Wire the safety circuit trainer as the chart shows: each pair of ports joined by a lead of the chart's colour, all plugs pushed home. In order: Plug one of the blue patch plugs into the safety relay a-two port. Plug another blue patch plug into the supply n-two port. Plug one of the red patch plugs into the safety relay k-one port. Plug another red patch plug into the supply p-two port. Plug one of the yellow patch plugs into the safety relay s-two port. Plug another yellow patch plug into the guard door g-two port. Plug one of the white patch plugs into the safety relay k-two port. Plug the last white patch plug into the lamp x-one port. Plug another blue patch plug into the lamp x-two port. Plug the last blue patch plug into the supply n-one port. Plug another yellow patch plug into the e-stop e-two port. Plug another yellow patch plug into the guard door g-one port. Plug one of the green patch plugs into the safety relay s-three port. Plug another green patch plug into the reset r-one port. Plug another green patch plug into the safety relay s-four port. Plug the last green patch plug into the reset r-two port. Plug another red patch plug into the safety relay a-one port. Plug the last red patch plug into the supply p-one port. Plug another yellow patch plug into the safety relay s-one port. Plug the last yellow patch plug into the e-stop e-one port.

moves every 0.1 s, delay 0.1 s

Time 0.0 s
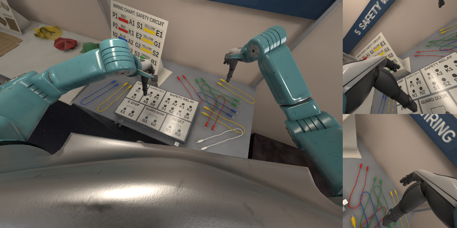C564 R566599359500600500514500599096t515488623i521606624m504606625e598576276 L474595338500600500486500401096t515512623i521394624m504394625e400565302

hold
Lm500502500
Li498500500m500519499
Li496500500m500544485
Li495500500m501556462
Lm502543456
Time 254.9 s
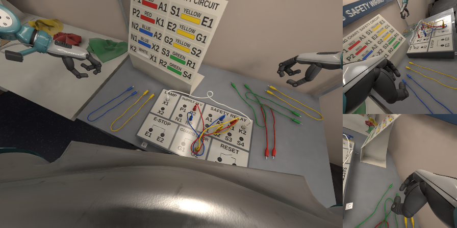C564 R608584330484599494462500593009t518530607i518564607m506543574e628556244 L420586337508599485410501457009t518470606i518436608m506457574e369542270

L516516508502515501500
L517517507502518501500
L516517508503518501500
L516516508503518500500
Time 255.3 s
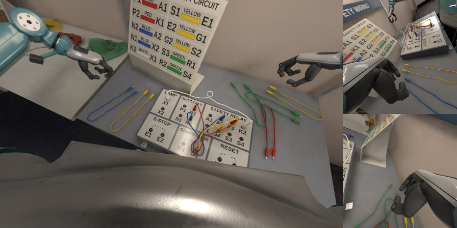C564 R608584330484599494462500593009t518530607i518564607m506543574e628556243 L426593341504599486402501479009t518470606i518436608m506457574e374551278

L516516507502518500500
L516517507502518501500
R500500500 L516517507503518500500
L516516507503518500500
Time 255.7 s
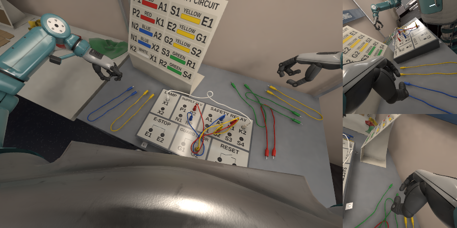C564 R608584330484599494462500593009t518530607i518564607m506543574e628556243 L433600344500599489400501505009t518470606i518436608m506457574e383557287

L516517507503518500500
L516517507503517500500
L516517507502517500500
L515517507502518499500
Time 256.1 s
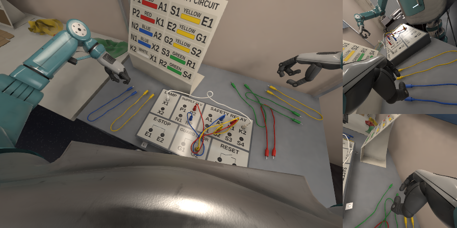C564 R608584330484599494462500593009t518530607i518564607m506543574e628556243 L440607347498600494405501531009t518470606i518436608m506457574e392562295

L515517507502518499500
L515517507503518499500
L515518506503518499500
L514518506502517499500
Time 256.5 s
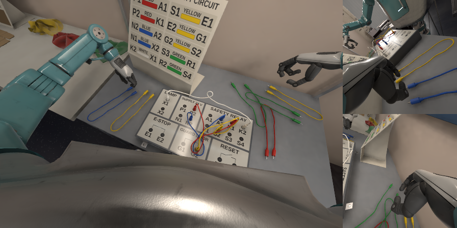C564 R608584330484599494462500593009t518530607i518564607m506543574e628556243 L445614350499600497415501553009t518470606i518436608m506457574e403564302

L513518506502517499500
L509515504502513499500
L505510502501509500500
L502505501501505500500
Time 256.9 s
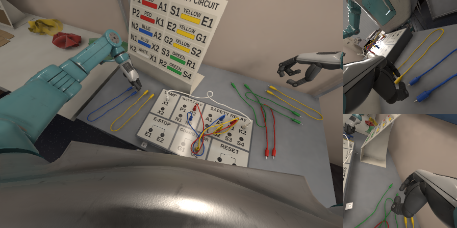C564 R608584330484599494462500593009t518530607i518564607m506543574e628556243 L451621352501600499431501572009t518470606i518436608m506457574e414565307

L501502501
L500501500
hold
hold
L501506502
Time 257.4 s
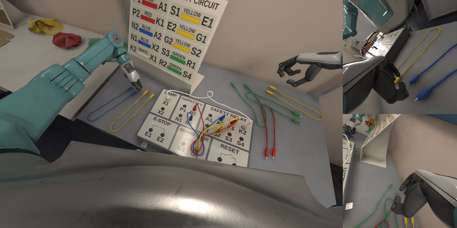C564 R608584330484598494462500593009t518530607i518564607m506543574e628556243 L451622353501600500433500574009t517470606i518436608m506457574e416565308

L502512504
L503516504500500501500
L502517502
L499516499
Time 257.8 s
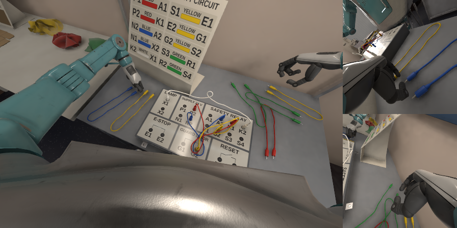C564 R608584330484598494462500593009t518530607i518564607m506543574e628556243 L452627354500600500433500574009t517470606i518436608m506457574e420565309

L496514497
L494508494
L492503492
L492501493
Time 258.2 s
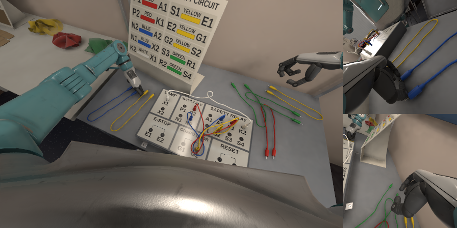C564 R608584330484598494462500593009t518530607i518564607m506543574e628556243 L450632352500600500433500574009t517470606i518436608m506457574e420567308

L494500495
L497500498
hold
hold
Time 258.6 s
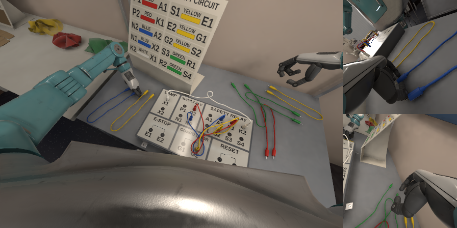C564 R608584330484598494462500593009t518530607i518564607m506543574e628556243 L448632350500600500433500574009t517470606i518436608m506457574e416568306

hold
R493498500t500499500i500501501 L500501500t500498500i500503500
R485496500501499500500 Lt500495500i500505500
R480495500502498499500i500501500 L500501500
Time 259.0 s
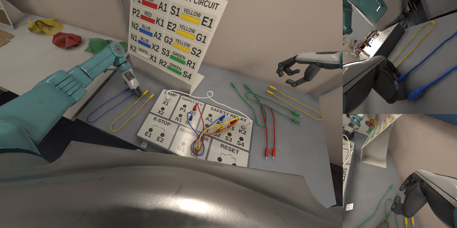C564 R606584330484599494462500593010t518529607i518565608m506543574e628556244 L448632350500600500433500574008t517470606i518437608m506457574e416568306

R479496500502498499500 Li501505500
R476496500502499499500 Li501505500
R472495500503499500500 L500500500t500503500i500501500
R470495501503498500500 L501496500500499500500t500500499i500502499m500499499
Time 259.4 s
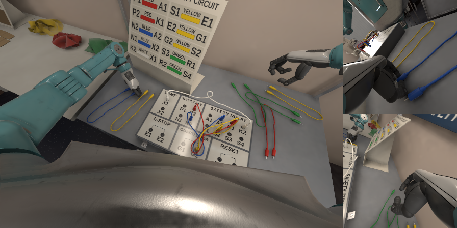C564 R597582331486599497460497592011t518529607i518565608m506543574e628557244 L448632350500600500433500574002t517466607i519442608m506457574e416568306

R470496501502498499500 L502491499499498501500t501496497i501504497m500500497
R471496500502498499500 L503487499497496503500t501494497i501506497m500500497
R471496500503498499500 L505486499495493504500i501505497m500500497
R470496500503498500500 L508485498493490506500t501494498i501506498m500500497
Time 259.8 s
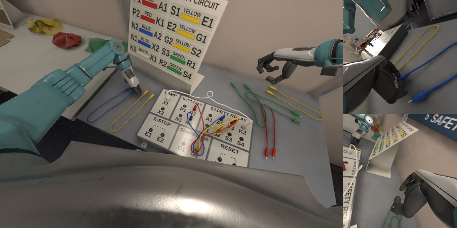C564 R584580331487599500457495590011t518529607i518565608m506543574e626559247 L449628350497600497430500571001t518466605i519443607m506457571e415568306

R470497500503498500500 L511484497492487508500t500494498m500500497
R470497500503498499500 L513484497491486508500i501506498m500500497
R471496500502498499500 L513484496489486507500t500493497i501507497m500500497
R471496501502498500500 L513485495489486506500t501493497m500500497
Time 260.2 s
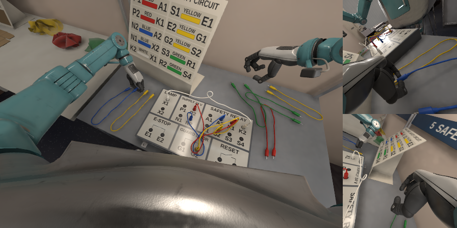C564 R571579331488599504455491589011t518529607i518565608m506543574e624561251 L454622348488598483418500557001t517466606i519443608m506457568e417566308

R470497501503498500500 L513485496489486506500e507493505
R470497500503498499500 L514486495489486506500m500500497
R470497500503498499500 L515487495488486505500
R470497500503498500500 L515487495488486504500
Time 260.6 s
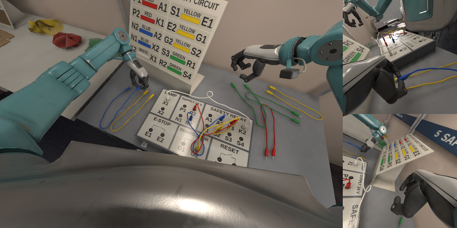C564 R559577332489599507452488587011t518529607i518565608m506543574e619564258 L459615345485592465408499538001t517466606i519443608m506457564e421564310

R470497500502498500500 L515487496488486503500m500499499
R471497500502498500500 L514487495488486503500
R470497500503498500500 L515488495488486502500
R470497500503499499500 L515488495488486502500
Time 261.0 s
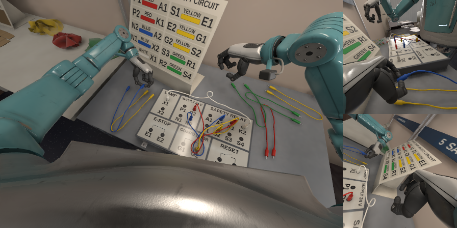C564 R546576332489599511450485585011t518529607i518565608m506543574e613567265 L466609343490584446402500518001t517466606i519443608m506456563e423564311

R470497501503499499500 L515488494487486501500
R470497501503498500500 L515488494487486500500
R470498500503498500500 L515489494488486500500
R471498500503498499500 L516489495488486499500
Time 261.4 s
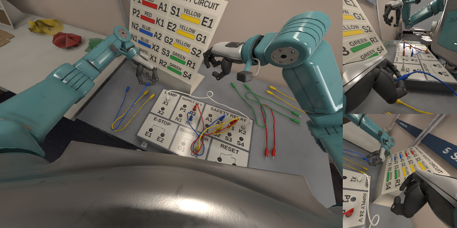C564 R535575332490598514448483584011t518529607i518565608m506543574e606569273 L472605340500573432400500500001t517466606i519443608m506456563e423566310

R471498500503498499500 L516489495487486498500
R470498500502499500500 L515489494487486498500
R470498500502499500500 L515489494488486497500
R470498501503498500500 L516489494488486496500
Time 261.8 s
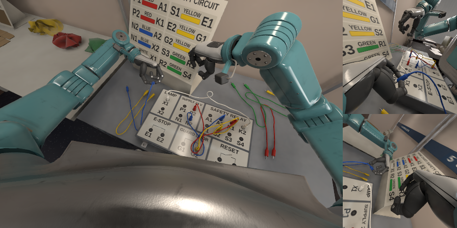C564 R520574332490598518446480582011t518529607i518565608m506543574e597570280 L480598337518558421403500477001t517466606i519443608m506456563e421570307

R470499501503498500500 L516489494488485496500e487511488
R470499501503498500500 L516489494488485496500
R471500500503498500500 L516490493489486495500
R476501501502499500500 L516490493489486493500
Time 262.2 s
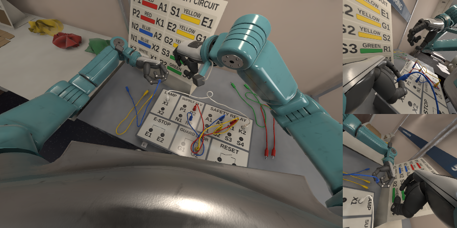C564 R507573333490597522443477579011t518529607i518565608m506543574e587571286 L488593334539542418410499457001t517466606i519443608m506456563e416575302

R482501501502499500500 L515490494489486493500
R486501501 L512492495492489495500
R488502500 L508495497495493496500
R493502500501500500500 L504498499497496498500
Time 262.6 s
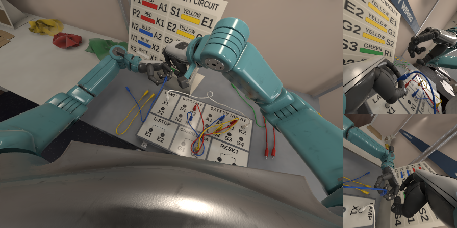C564 R500574333490597524442475578011t518529607i518565608m506543574e580571288 L495589332556528422418500442001t517466606i519443608m506456563e412581295

R497502501 L502499499
hold
R500500500
L500501500
hold
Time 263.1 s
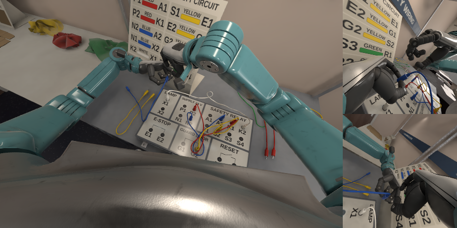C564 R498575334490596525442474578011t518529607i518565608m506543574e578571288 L495588332558526423420500440001t517466606i519443608m506456563e411582294

hold
hold
R500500500501497499500
R500501499501495498500
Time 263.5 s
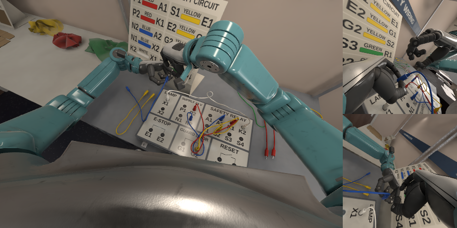C564 R498574333490596525442474577011t518529607i518565608m506543574e579571288 L495589332558526423420500440001t517466606i519443608m506456563e412582294

R500501499501493498500
R499501499501493498500
R499501499502493497500
R499501498502492497500
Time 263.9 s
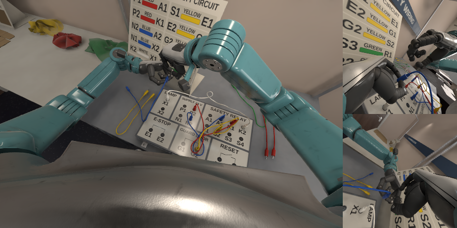C564 R498575333491596526434475571011t518529607i518565608m506543574e580570288 L495589332558526423420500440001t517466606i519443608m506456563e412582294

R499501498502492498500
R499502499502492498500
R500502499502492497500
R499501499502492497500
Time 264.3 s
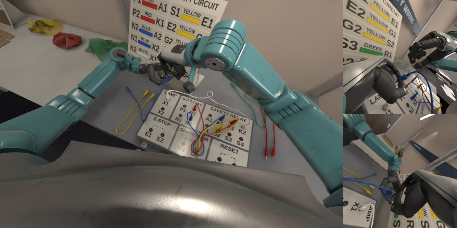C564 R498575333491596527426475563011t518529607i518565608m506543574e582570288 L495589332558526423420500440001t517466606i519443608m506456563e412582294

R499501499502493498500
R499502499502493498500
R500502499502492498500
R500501500502492498500
